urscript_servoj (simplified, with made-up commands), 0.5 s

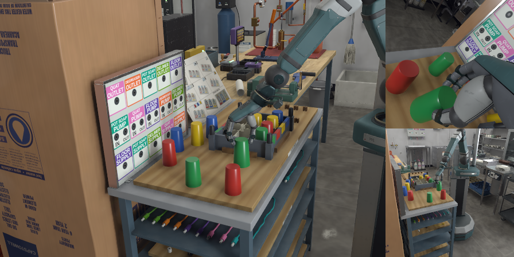R joints 44 17 125 2 0, 428 -336 161, 0 0 -100, 71 -70 0, 40, tips 15 17 124, 24 72 125, 6 73 126. Torso joints 704. Base. Camera 1341 450 689, -62 -69 -37, -73 68 -5
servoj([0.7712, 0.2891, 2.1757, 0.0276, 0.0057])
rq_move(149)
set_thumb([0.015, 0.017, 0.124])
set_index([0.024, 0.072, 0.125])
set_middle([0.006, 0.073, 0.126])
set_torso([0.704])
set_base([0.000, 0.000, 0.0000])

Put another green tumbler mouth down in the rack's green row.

servoj([0.9708, 0.1480, 2.1463, 0.2017, 0.0056])
rq_move(188)
set_thumb([0.015, 0.028, 0.123])
set_index([0.023, 0.067, 0.124])
set_middle([0.006, 0.066, 0.124])
set_base([0.000, 0.000, -0.0004])
